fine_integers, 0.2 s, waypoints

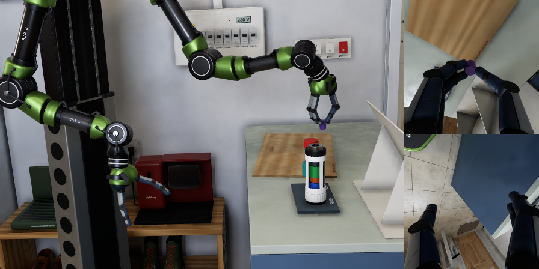R 296 -145 878, 47 28 -83, 42 76 50, 126, tips 0 -75 146, 12 74 147, -12 74 147. L 646 375 1063, 0 1 -100, 64 77 0, 12, tips 0 15 145, 12 -15 147, -12 -14 146. Base. Camera 1343 -1286 1500, -57 78 -26, 82 57 -5
29608,-14500,87799,7703,25712,5972,12610,0,-7488,14558,1152,7368,14672,-1151,7368,14672,64599,37542,106305,-10593,-29533,-61,1201,0,1461,14500,1151,-1543,14676,-1152,-1356,14616,0,0,0

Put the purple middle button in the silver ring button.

29613,-14515,87795,7700,25711,5977,12610,0,-7483,14560,1152,7361,14675,-1151,7361,14675,67031,30956,108956,-10592,-29529,9,0,0,878,14293,1152,-994,14472,-1151,-882,14427,-5,-5,0
